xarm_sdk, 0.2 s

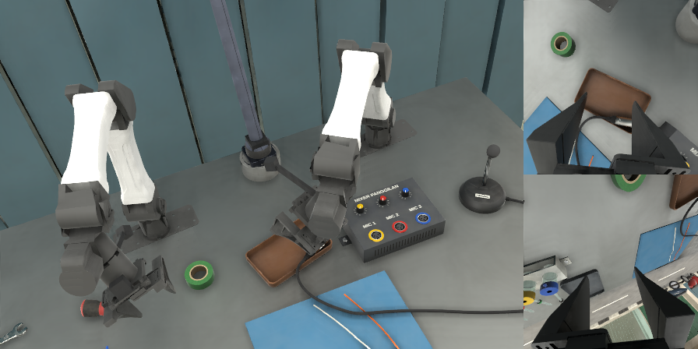R 337 -349 125, 42 29 -86, -3 95 31, 75. L 265 -47 104, -30 -37 -88, -45 87 -21, 75. Camera 994 -295 1035, -67 20 -71, 40 91 -12
right.set_servo_cartesian([336.7, -349.4, 124.7, 160.1, 23.9, 173.2])
right.set_gripper_position(850)
left.set_servo_cartesian([265.2, -47.0, 104.0, -166.5, -24.9, -158.7])
left.set_gripper_position(850)

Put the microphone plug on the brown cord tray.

left.set_servo_cartesian([257.0, -36.5, 108.6, -168.1, -25.6, -158.1])
